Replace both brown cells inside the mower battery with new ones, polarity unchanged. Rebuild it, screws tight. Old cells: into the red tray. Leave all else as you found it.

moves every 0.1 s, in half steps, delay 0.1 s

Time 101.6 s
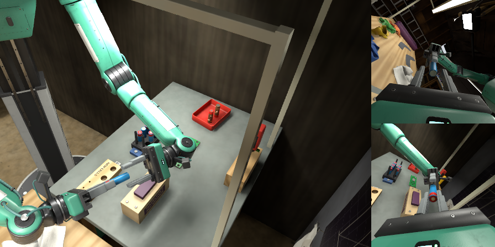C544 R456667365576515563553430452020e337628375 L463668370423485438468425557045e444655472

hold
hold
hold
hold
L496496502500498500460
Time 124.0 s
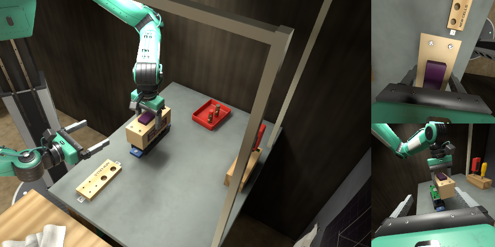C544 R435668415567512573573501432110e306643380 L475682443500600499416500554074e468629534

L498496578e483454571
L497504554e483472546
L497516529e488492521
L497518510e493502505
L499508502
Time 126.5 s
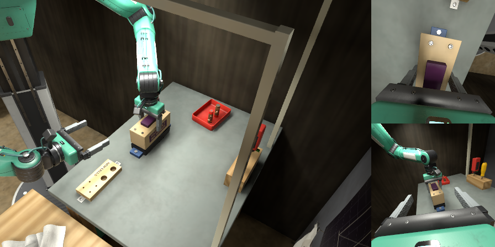C544 R435668414568512573573501432110e306643380 L475704459500600501416500554074e459626548

L497502500
L497502500
L496502502
hold
L497502503499500502500
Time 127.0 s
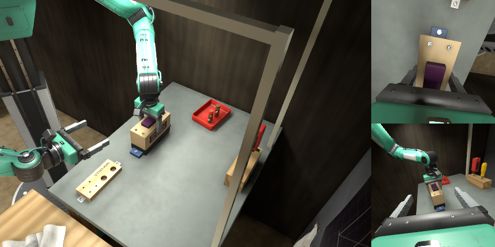C544 R435668414568512573573501432110e306643380 L474705459501600501416500554074e459627547

hold
L497502503
L497504503
hold
hold
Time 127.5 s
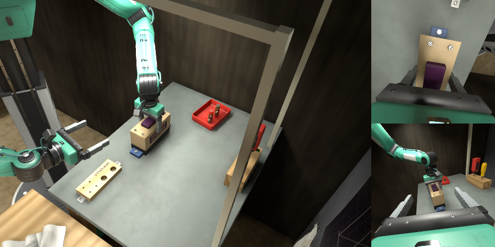C544 R435668414568512573573501432110e306643380 L475705459501600501416501554074e459627547

hold
Le468524497
Le435548494
L497502500e421558489
Le419558483
Le418554477
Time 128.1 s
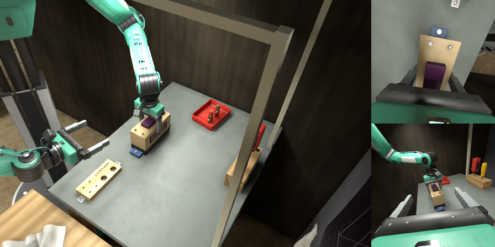C544 R435668414568512573573501432110e306643380 L475706459501600501416500555074e448635546

L497500500e419552470
Le418550464
Le420546458
Le423542452
Le427538448
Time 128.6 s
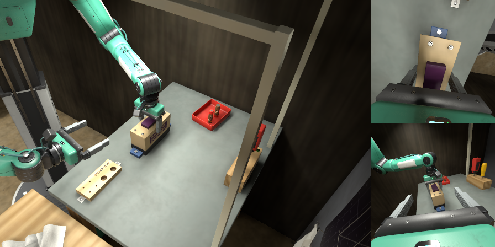C544 R435668414568512573573501432110e307643380 L475706459501600501416500555074e426648538

Le429536442
L498500499e433532437
Le451522449
L497500500
L497500500
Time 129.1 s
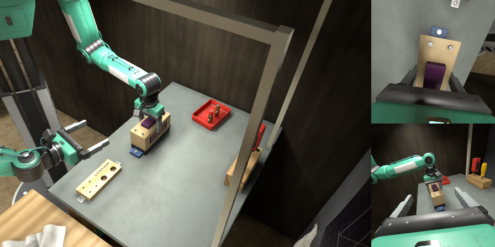C544 R435668414568512573573501432110e307643380 L475706459501600501416500554074e409656525

hold
hold
L497500500499500502536
hold
hold
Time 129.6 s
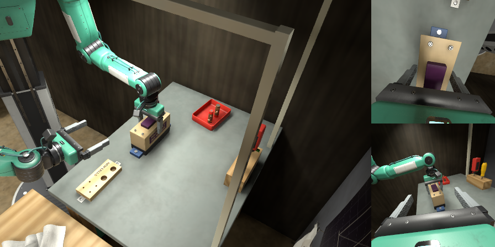C544 R435668414568512573573501432110e307643380 L474706459501600501416500555095e408657524

hold
hold
R504498508 L497490500
R514496521 L497474500
R530492542 L500448500
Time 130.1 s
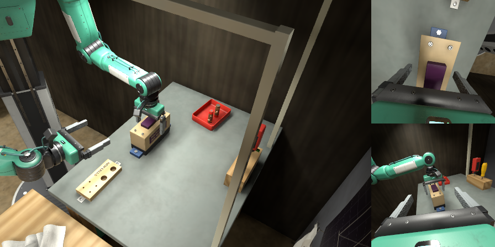C544 R436668416568512573573501432110e307643380 L474705459500600501416500554110e408657524

R545490565e547502515 L502422501
R556488580e559500520 L515414497500506500500
R558486581 L536424491500516500500
R549490566 L555444483500526500500
R533494545 L569464479500534500500
